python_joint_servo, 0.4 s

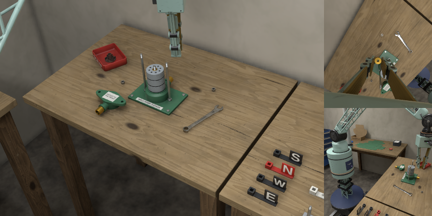R joints 2 45 80 0 54 -120, 938 -29 178, 2 0 -100, -89 -46 -2, 25. Torso joints 145. Camera -50 -753 997, 58 48 -66, 58 -81 -8
arm.servo_j([0.033, 0.786, 1.398, 0.002, 0.939, -2.087])
arm.gripper.move(0.025)
torso.move(0.145)

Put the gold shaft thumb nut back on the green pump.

arm.servo_j([0.000, 0.702, 1.544, -0.003, 0.896, -2.634])
arm.gripper.move(0.015)
